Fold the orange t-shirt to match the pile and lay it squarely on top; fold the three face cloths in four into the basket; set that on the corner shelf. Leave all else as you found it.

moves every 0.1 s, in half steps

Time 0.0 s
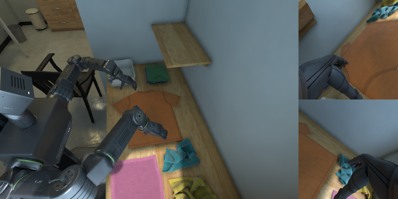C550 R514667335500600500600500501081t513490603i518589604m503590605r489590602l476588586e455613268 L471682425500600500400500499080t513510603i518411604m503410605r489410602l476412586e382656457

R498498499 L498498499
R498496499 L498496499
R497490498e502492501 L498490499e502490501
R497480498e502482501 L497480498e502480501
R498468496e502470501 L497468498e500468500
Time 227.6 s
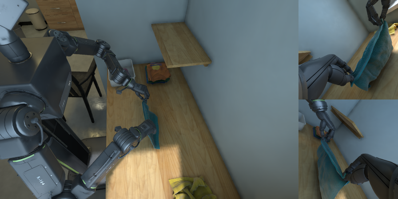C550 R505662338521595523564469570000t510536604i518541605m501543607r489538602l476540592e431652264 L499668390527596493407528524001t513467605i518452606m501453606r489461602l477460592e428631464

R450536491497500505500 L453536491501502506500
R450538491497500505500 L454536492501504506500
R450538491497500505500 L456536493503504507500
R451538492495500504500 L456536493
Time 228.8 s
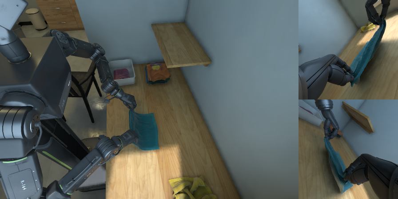C550 R483681334515598517566478572000t510536604i518540605m501543607r489538602l476540592e409651259 L478687386518598495406519527001t513467605i518452606m501453606r489461602l477460592e418638464

R481518496 L482518497500500503500
R485512497497500500500 L487512498
R490508497 L493508500
hold
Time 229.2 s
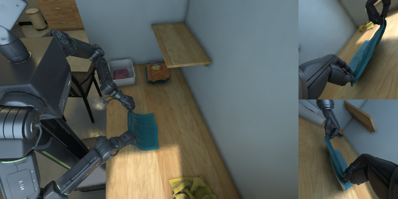C550 R481684334514598516566479572000t510536604i518540605m501543607r489538602l476540592e407651258 L477689386517598495405518527001t513467605i518452606m501453606r489461602l477460592e416639463

L497500500
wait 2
R503496500500502500500 L502496501502500501500
R508492499499506502500 L504494501502498501500
R516488499499512502500 L510492500500496503500
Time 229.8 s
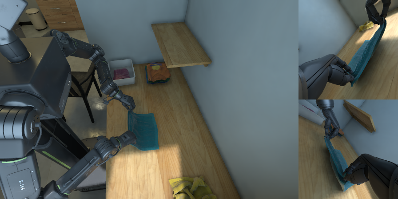C550 R481684333514598515567479572000t510536604i518540605m501543607r489538602l476540592e407651259 L477689386517599495405517527001t513467605i518452606m501453606r489461602l477460592e417639463

R520486500498516503500 L513490499500494503500
R526486501498520503500 L517488500501494506500
R530486502497522505500 L519488501501492506500
R536486501495526504500 L523490502503490507500
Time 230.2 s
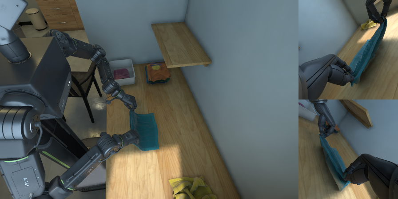C550 R486681334513598513574482564000t510536604i518540605m501543607r489538602l476540592e409655264 L480687386514599496404515523001t513467605i518452606m501453606r489461602l477460592e419639462

R539490501494528505500 L526494501503488507500
R540496502494530505500 L529498501503490507500
R542502503495530507500 L529502504503490507500
R542514503495528507500 L529508504501490506500
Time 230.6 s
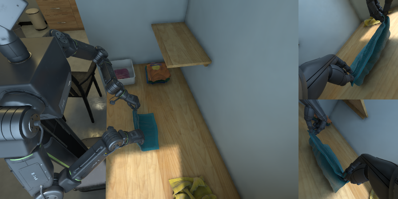C550 R493681334511599507585487551000t510536604i518540605m501544607r489538602l476540592e413660273 L485687386510599498402510517001t513467605i518452606m501453606r489461602l477460592e423640459

R542522503495528507500 L529514504501490506500e523502485
R542532503497528505500 L529522504501490506500e523502485
R542538503497528505500 L529526504501492506500
R542542503497526505500 L529528504501492506500
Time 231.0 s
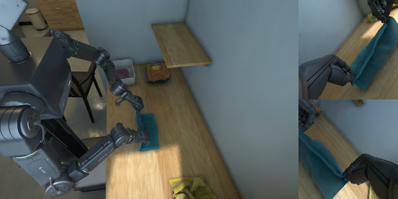C550 R501686335508600504593491536000t510536604i518540605m501544607r489538602l476540592e416663282 L490690387506600499401506511001t513467605i518453606m501453606r489461602l477460592e427641456

R539542504495526507500 L528528503501492506500
R536542501497524505500 L526528501501492506500
R533538502497522505500e526504533 L525528503502492504500
R532538501499522504500e530498519 L523526502500492503500
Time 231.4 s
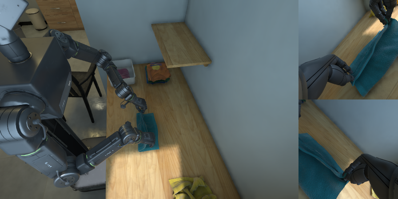C550 R508693335504600501597496522000t510536604i518540605m501544607r489538602l476540592e420664290 L495695387503600500400503507001t513467605i518453606m501453606r489461602l477460592e430642453

R532536501499520504500e531496515 L523526502500494503500
R529536501499518504500e533496509 L520526502500494503500
R524532500499516502500e532494503 L518524503500494503500
R519528501499514502500e526496504 L515522503
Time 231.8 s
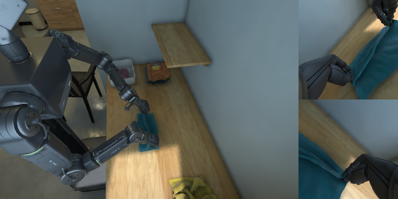C550 R513700336501600501599499511000t510536604i518540605m501544607r489538602l476540592e426664292 L499700387501600500400501503001t513467605i518453606m501453606r489461602l477460592e432644449

R516524499499512502500e519496508 L510518503502496501500
R510520500499510502500e517498507 L509514501
R508514499499508502500e514496500 L504510501500498500500
R504508498 L503506502
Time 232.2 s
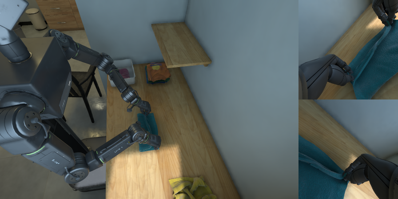C550 R515703336500600500600500504000t510536604i518540605m501544607r489538602l476540592e429663293 L501703387500600500400500501001t513467605i518453606m501453606r489461602l477460592e433644447

hold
hold
L497500500
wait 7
Rt506528484i498485492m503490494r500503501l499503501 Lt504470484i498516492m502509495r500497501l499497501
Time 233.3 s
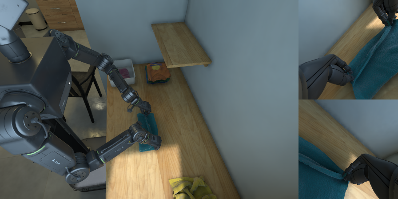C550 R516704336500600500600500503000t510536604i518540605m501544607r489538602l476540592e429663293 L501703387500600500400500501001t513467605i518453606m501453606r489461602l477460592e433645447

R497502498t503507495i500502499m502503498r499509501l498512502 L499502502t501491495i499502497m502497498r499490501l498491502
R497504498t502484500i500520501m502517499r499522501l499521501 L499504502t500514500i499486499m502488499r499477502l499481501
R498506499t502476501i500523501m501520499r499523501l501521499 L497506500t500522500i499484499m501487499r500480500l499478500
R498506499t503474501i499519500m502517499r501514500 L497506500t499524500i499483500m501484500r501488499l501484499
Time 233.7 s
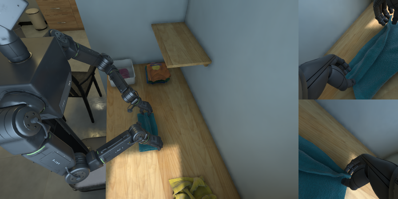C550 R516705336500600500600500503028t512520605i518560606m503561606r488561603l476561593e429663293 L502704388500600500400500501028t513481604i517439605m503441605r488440603l475439593e432645447

Rt501487500i499511499m501509499r501508499l501507499 L498506499t500512500i500492500m501490500r501492498l501491499
R498504499t500496500i500504500m500503500r501504499l501505499 L500506500t500503500i500498500m500496500r501495499l501496499
R498504499i500501500 L503504500l501498499
R504504498 L507502500
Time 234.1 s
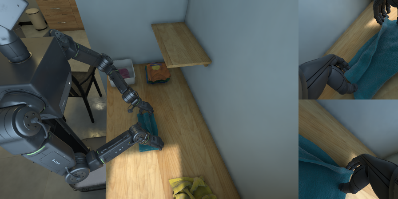C550 R516706336500600500600500503042t513512605i518566605m503566605r489566602l477567592e429663293 L502705388500600500400500501041t513488604i517434605m503434605r490434602l477433592e432645447

R510502497t500501500 L512500501
R518500496 L517500504
R523498492 L523500506
R526498491 L525498506
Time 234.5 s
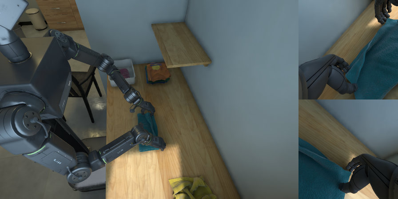C550 R519706335500600500600500503041t513513605i517566605m503566605r489566602l477568592e431662293 L505706388500600500400500501040t513487604i517434605m503434605r490434602l477433592e434645446

R526498491 L527498507
R523498492 L530498507
R521498495 L531498508
R521496495 L534496507
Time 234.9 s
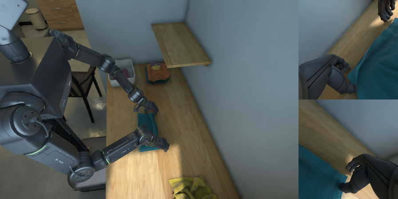C550 R523706334500600500600500503041t513513605i517566605m503566605r489566602l477568592e435661294 L511705390500600500400500501040t513487604i517434605m503434605r490434602l477433592e436644444

R521496495 L534496507
R520494492 L531496508
R517492490500498500500 L530492507
R513482485500492500500 L524484505
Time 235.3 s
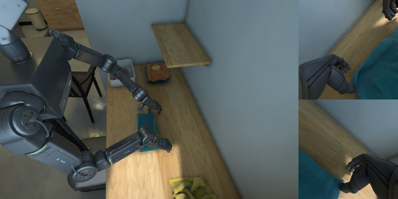C550 R527705332500600500600500504041t513513605i517566605m503566605r489566602l477568592e438660294 L517705391500600500400500501040t513487604i517434605m503434605r490434602l477433592e439643442

R512470479500488500500 L519474504
R511456474501486498500 L514464505e517482507
R510446473501486498500 L512458504
R508446471500488500500 L508458503
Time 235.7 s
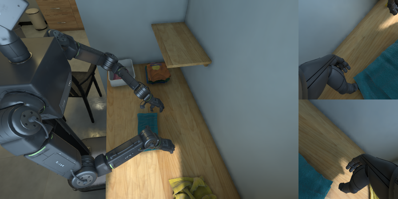C550 R529698328500600500599500512041t513513605i517566605m503566605r489566602l477568592e440659289 L520699392500600500400500501040t513487604i517434605m503434605r490434602l477433592e442640443

R506450475500490500500 L504460501
R504458478500492500500 L502468501
R502466484500494500500 L500474500
L500484500
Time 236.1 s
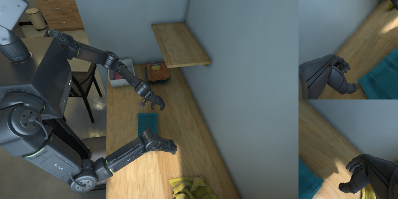C550 R530691324500600500599500517041t513513605i517566605m503566605r489566602l477568592e442657284 L520694392500600500400500501040t513487604i517434605m503434605r490434602l477433592e443638445

hold
R498496499
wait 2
R498500496 L496498495500502500500
R497500493500498500500 L496498492500506500500
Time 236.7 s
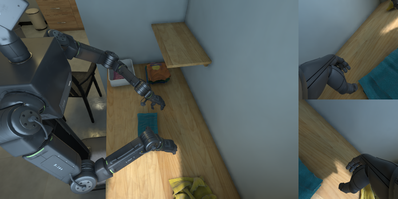C550 R530690324500600500599500517041t513513605i517566605m503566605r489566602l477568592e442656284 L521693391500600500400500501040t513487604i517434605m503434605r490434602l477433592e443638445

R497500488 L494498484500510500500
R496498485499498502500 L494498481500514500500
R496498482499496502500 L491498474500518500500
R495498479 L492498470500522500500
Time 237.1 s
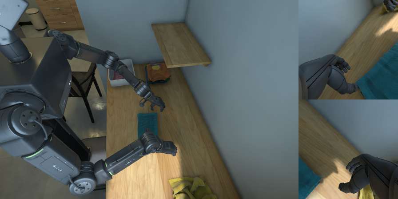C550 R530690322499600500598501518041t513513605i517566605m503566605r489566602l477568592e442656282 L520693388500600500400500509040t513487604i517434605m503434605r490434602l477433592e444638444

R496498475500496503500 L490498463500526500500
R497500470499496504500 L489498460500528500500
R496500468499494504500 L487498456500532500500
R496500468498494503500 L488496452500534500500
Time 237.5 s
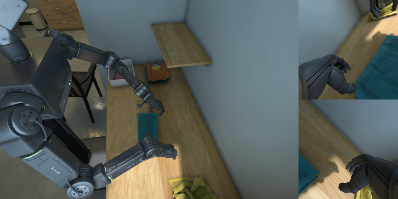C550 R530690318498600499598502521041t513513605i517566605m503566605r489566602l477568592e441655278 L518693383500600500403500523040t513487604i517434605m503434605r490434602l477433592e445637443

R496500465498494503500 L486496451500536500500e520486490
R496500465499494504500 L486498451500536500500
R496500465499494504500 L486498451497536500500
R496500468500492503500 L486498451497536500500
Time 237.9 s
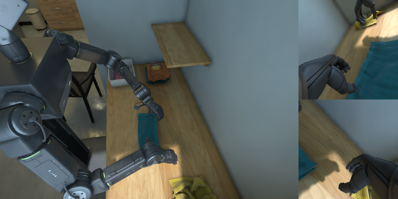C550 R529691311495600499597505525041t513513605i517566605m503566605r489566602l477568592e441653274 L516693373500600500411500546040t513487604i517434605m503434605r490434602l477433592e448635441

R497500466499492502500 L486498451499536502500
R499500467498494503500 L486498451500536500500
R499502467498494503500 L484498450500536500500
R499502467499494504500 L486498451498534499500
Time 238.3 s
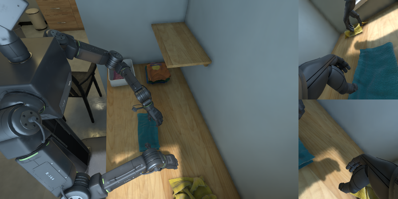C550 R529691305494600498596507528041t513513605i517566605m503566605r489566602l477568592e441651270 L514693365500600500421500562040t513487604i517434605m503434605r490434602l477433592e452634438

R499502467499494504500 L484498450498536499500
R501502468499494504500 L484500447500536500500
R502502470499494504500 L484504444500536500500
R502502470498494503500 L483506441500536500500
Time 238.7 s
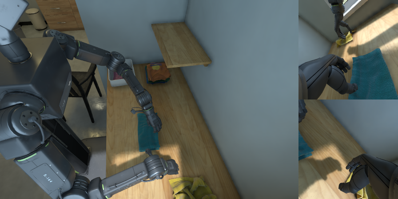C550 R529692299491600497594510532041t513513605i517566605m503566605r489566602l477568592e441649267 L511693355500600500439500579040t513487604i517434605m503434605r490434602l477433592e455632432

R502504470498494503500 L483510441498536499500
R502506470498494506500 L485512442498536499500
R504508471497494508500 L484514447500536500500
R503512472497496508500 L485518452500534500500e514496449
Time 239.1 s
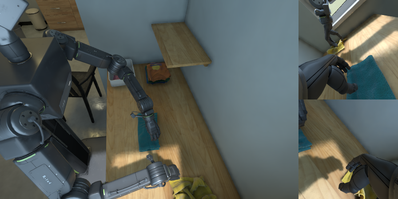C550 R530693294488599496593513535041t513513605i517566605m503566605r489566602l477568592e443647265 L509695345500600500455500589040t513487604i517434605m503434605r490434602l477433592e458632424

R501514474497496505500 L486520461500534500500
R503514475497496505500 L487522471500532500500
R501512478497496505500 L488524482500526500500
R501512481498496506500 L491526489498520499500
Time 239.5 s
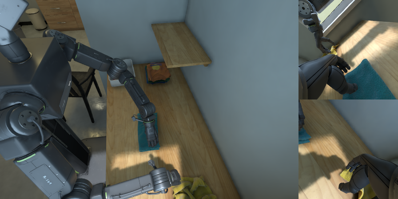C550 R530696289484598493591517538041t513513605i517566605m503566605r489566602l477568592e444646265 L507700338500600500476500597040t513487604i517434605m503434605r490434602l477433592e459632416

R502510484 L495534494498512499500
R502508487498498503500 L497538498500508500500
R500506490 L496538499
R499504494499498502500 L494530501500504500500
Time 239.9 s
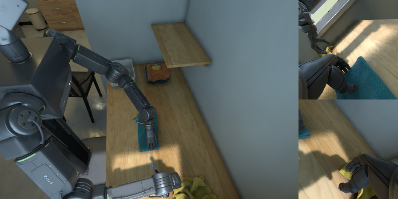C550 R531698286482598492590520539041t513513605i517566605m503566605r489566602l477568592e446645265 L507706337500600500482500598040t513487604i517434605m503434605r490434602l477433592e458635411

R498502496 L494518501
hold
L496506502
Li501500501m501499501
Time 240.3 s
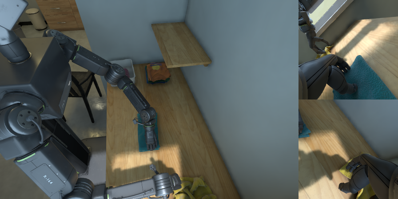C550 R531698285481598492590520540041t513513605i517566605m503566605r489566602l477568592e446645265 L506708337500600500483500599040t512488604i517434605m503435605r490434602l477433592e457636410

Lt500499500
hold
hold
R500498503
hold
Lm500498501
Lt500498501i500499500
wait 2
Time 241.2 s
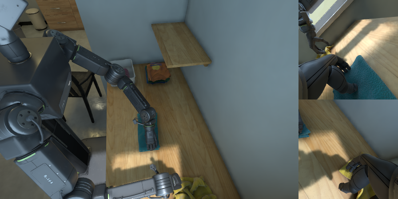C550 R531698285481598492590520540041t513513605i517566605m503566605r489566602l477568592e446645265 L506708337500600500483501599040t513487605i518435605m503435605r490434602l477433592e457636410

R499498502 L497506505t500494500i500505500m500504501r500505500l500505500
L497506508m500505500
L496506509t500494499i500505500m500505500l500505500
L495506511t500493500i500506500m500506500r500505500l500505500
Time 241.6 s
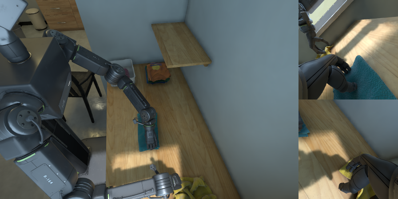C550 R531698285481598492590520539041t513513605i517566605m503566605r489566602l477568592e446645265 L506708337500600500483500599032t513484605i517439606m503439605r490438602l477438592e457636410

L495506511i500506500m500505500l500505500
L497506510t500494500i500506500m500505500r500504500l500505500
L497506510t500492499i500507500m500505500r500504500l500505500
L497506510t500492499i500507499m500505500r500504500l500505500
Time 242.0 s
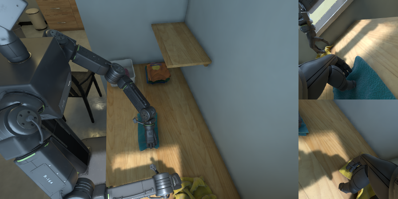C550 R531698285481598492590520540041t513513605i517566605m503566605r489566602l477568592e446645265 L506708338500600500483500599023t513480605i517444606m503445605r490443602l477444592e457636411

L495506511i500507499m500505500r500504500l500505500
L495506511t500495500i500506500m500505500r500504500l500505500
L496506509t500495500i500505500m500505500r500504500l500505500
L497506510t500494500i500506500m500505500r500505500l500505500
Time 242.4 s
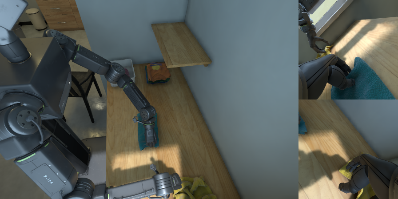C550 R531698285481598492590520540041t513513605i517566605m503566605r489566602l477568592e446645265 L506708339500600500483501599012t512475605i518450606m503451605r490449602l476451592e457636413

L496506512t500493499i500508499m500505500r500505500l500505500
L496506512t500492499i500503499m500506500r500505500l501505500
L496508512t500496499m500506499r500505500l501505500
L496508512t501489497i499509497m500503498r500508500
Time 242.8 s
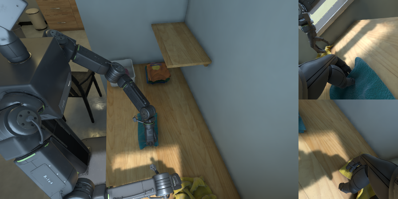C550 R531698285481598492590520539041t513513605i517566605m503566605r489566602l477568592e446645265 L506708340500600499483501599009t512473605i518450606m503453606r490454602l477456592e457636413

Lt503476490i499517494m501507496l500503500
Lt505465483i498523491m501510495
Lt505464480i498523489
Lm501511495
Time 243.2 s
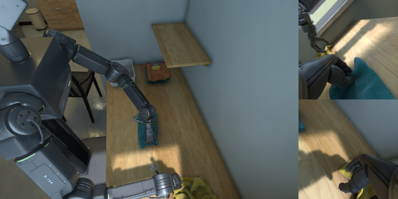C550 R531698285481598492590520540041t513513605i517566605m503566605r489566602l477568592e446645265 L506708341500600499483501599004t513471605i519454606m503453605r489459603l477459592e457636414

Lr500502500
Lt504465481i497522490
Ll500501500
Lt504464480m499511495r500502499
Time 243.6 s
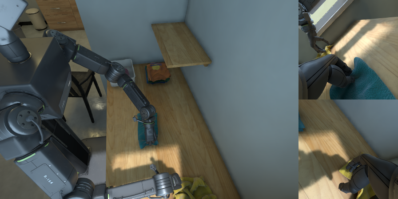C550 R531698285481598492590520540041t513513605i517566605m503566605r489566602l477568592e446645265 L506708341500600499483501599004t514471605i518455606m505454605r489460603l477460592e457636414

Li497522489
L495502507m500511495
L497498508i497523489
L497490510
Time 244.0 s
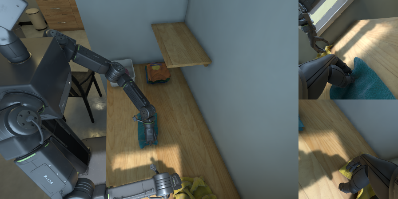C550 R531698285481598492590520540041t513513605i517566605m503566605r489566602l477568592e446645265 L506707341500600500483500599003t513470605i518455606m503454605r489461603l477460592e457636415

L497482510
L498474513t504463480
L497468515m501511495e510482524
L497464518
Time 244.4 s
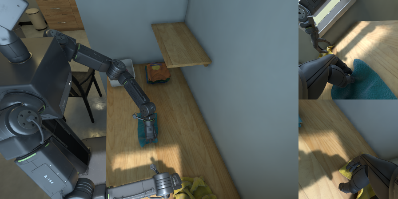C550 R531698285481598492590520540041t513513605i517566605m503566605r489566602l477568592e446645265 L506703343500600500483500599002t513470605i518455606m501455605r489461603l477460592e457635418

L498462520
L496460522t504462479i497523488
L497458525
L499458526
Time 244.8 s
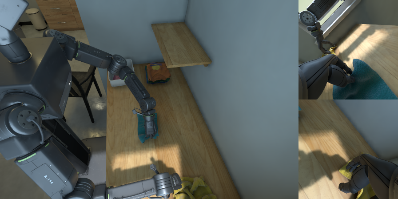C550 R531698285481598492590520540041t513513605i517566605m503566605r489566602l477568592e446645265 L506696347500600500483500599002t513470605i518455606m501456605r489461603l477460592e458631424

L497460528
L498460530
L498460533
L499464536
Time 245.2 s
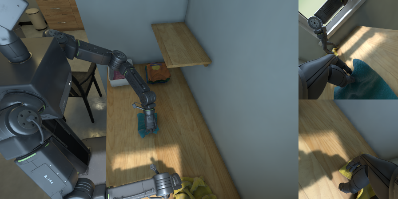C550 R531698285481598492590520540041t513513605i517566605m503566605r489566602l477568592e446645265 L506689352500600500483500599002t513470605i518455606m501456605r489461603l477460592e458628431

L498474538
L498490538
L496506539
L496522539
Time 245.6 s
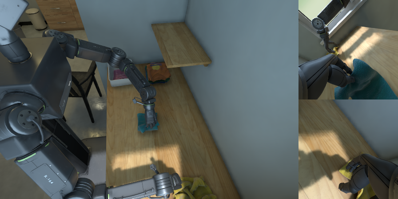C550 R531698285481598492590520540041t513513605i517566605m503566605r489566602l477568592e446645265 L506688358500600500483500599002t513470605i518455606m501456605r489461603l477460592e457627436

L496532539
L498536538
L498534538e490508510
L497532535
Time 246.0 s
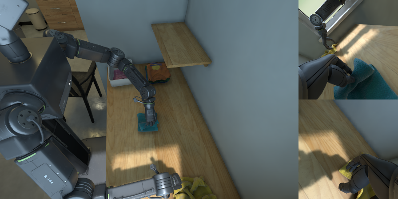C550 R531698285481598492590520540041t513513605i517566605m503566605r489566602l477568592e446645265 L506694365500600500483500599002t513470605i518455606m501456605r489461603l477460592e454629439

L498532533
L496530529
L499526526
L498522520
